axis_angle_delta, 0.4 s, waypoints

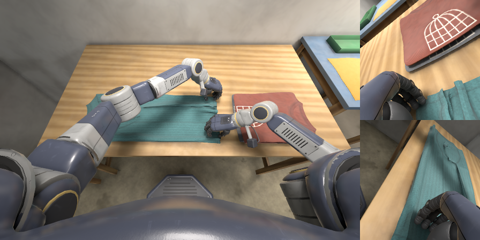R 344 -163 829, 0 0 -100, 17 99 0, 28, tips 15 26 124, 21 68 125, 4 68 125, -12 69 122, -28 71 109. L 547 -164 830, 0 0 -100, -17 99 0, 28, tips 15 -25 124, 21 -68 125, 4 -68 125, -13 -69 122, -28 -71 109. Base. Head 0 62. Camera 98 -2 1434, 47 0 -88, 0 -100 0

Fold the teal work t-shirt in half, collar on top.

right position: 0.0 0.3 -1.1; rotation: 0.10 -0.93 0.36 0.1; gripper: 2.8; thumb: 0.0 0.0 0.0; index: 0.0 0.0 0.0; middle: 0.0 0.0 0.0; ring: 0.0 0.0 0.0; little: 0.0 0.0 0.0
left position: 0.0 0.1 -0.6; rotation: -0.45 -0.89 -0.10 0.1; gripper: 2.8; thumb: 0.0 0.0 0.0; index: 0.0 0.0 0.0; middle: 0.0 0.0 0.0; ring: 0.0 0.0 0.0; little: 0.0 0.0 0.0
base: 0.0 0.0 0.0
